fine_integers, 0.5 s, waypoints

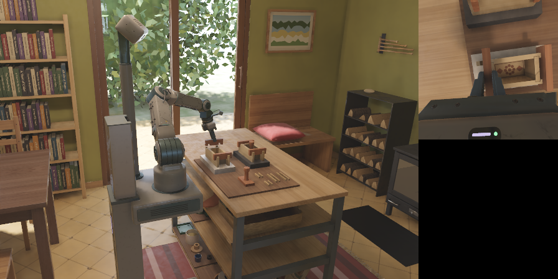R 447 501 155, 31 -2 -95, -4 -100 0, 15. Base. Camera -319 -1431 863, 34 88 -32, 94 -35 1
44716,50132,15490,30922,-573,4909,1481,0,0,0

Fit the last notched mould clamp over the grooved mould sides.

44200,51159,14560,31057,121,4838,0,-2,1,0
